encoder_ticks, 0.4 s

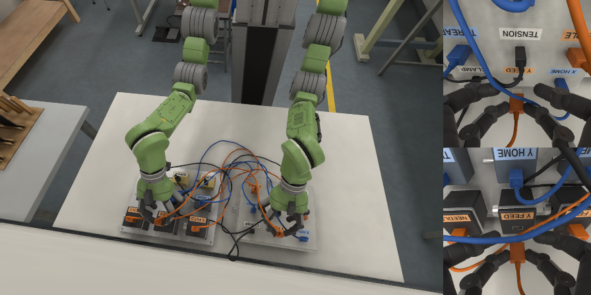R joints 5 52 -4 66 152 102 54, 783 -249 949, 50 1 -87, 1 100 2, 36, tips 18 -26 131, 18 26 131, -18 16 147, -18 -16 146. L joints -11 50 -4 69 142 104 67, 765 93 942, 49 0 -87, 0 100 0, 36, tips 18 26 130, 18 -26 131, -18 -16 147, -18 16 147. Torso joints 679. Base. Camera 864 -43 1580, -46 -9 -89, -14 99 -3
2108,2643,2005,2795,3773,3205,2666,36,18,-26,131,18,26,131,-18,16,147,-18,-16,146,1928,2617,1999,2839,3668,3227,2809,36,18,26,130,18,-26,131,-18,-16,147,-18,16,147,679,0,0,2048

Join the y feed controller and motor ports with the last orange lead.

2109,2677,1909,2837,3787,3174,2677,36,18,-26,131,18,26,131,-18,-8,135,-18,8,135,1929,2521,2181,2713,3695,3169,2838,36,18,26,131,18,-26,131,-18,8,136,-18,-9,135,680,0,0,2048
